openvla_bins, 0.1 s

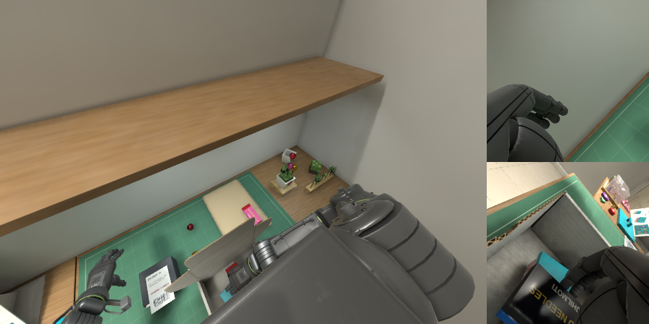R -15 443 593, -9 63 77, -83 38 -40, 50, tips 13 5 105, 20 68 105, 5 68 106, -9 35 47, -18 35 42. L -401 347 534, -13 41 90, 37 86 -34, 81, tips 13 10 103, 18 -89 104, 3 -89 105, -11 -90 102, -24 -88 86. Base. Head -33 47. Camera 800, 0 -68 -73

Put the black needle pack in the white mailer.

128 128 128 128 128 128 204 128 126 128 128 130 128 128 131 128 128 126 129 128 127 130 128 128 128 128 128 128 255 128 128 128 128 128 128 128 128 128 128 128 128 128 128 128 128 128 128 128 128
